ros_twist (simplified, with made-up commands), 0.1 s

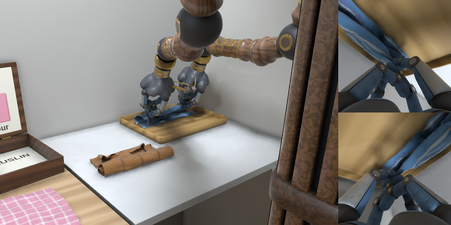R 710 -306 55, 35 -1 -94, 94 1 35, 0, tips 0 -8 177, -25 0 112, 0 12 178, 16 0 148. L 707 -120 56, 36 0 -93, -93 -2 -36, 0, tips 0 7 176, -25 0 113, 0 -10 178, 16 0 148. Camera -353 691 516, 72 -62 -32, -64 -77 3

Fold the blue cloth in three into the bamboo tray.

right_twist: {linear: {x: -0.048, y: -0.002, z: -0.049}, angular: {x: 0.00, y: 0.20, z: 0.00}}
right_gripper: {position: 0.000}
right_thumb: {thumb_x: 0.000, thumb_y: 0.000, thumb_z: 0.000}
right_index: {index_x: 0.000, index_y: 0.000, index_z: 0.000}
right_middle: {middle_x: 0.000, middle_y: 0.000, middle_z: 0.000}
right_ring: {ring_x: 0.000, ring_y: 0.000, ring_z: 0.000}
left_twist: {linear: {x: -0.046, y: -0.004, z: -0.047}, angular: {x: 0.01, y: 0.19, z: 0.00}}
left_gripper: {position: 0.000}
left_thumb: {thumb_x: 0.000, thumb_y: 0.000, thumb_z: 0.000}
left_index: {index_x: 0.000, index_y: 0.000, index_z: 0.000}
left_middle: {middle_x: 0.000, middle_y: 0.000, middle_z: 0.000}
left_ring: {ring_x: 0.000, ring_y: 0.000, ring_z: 0.000}
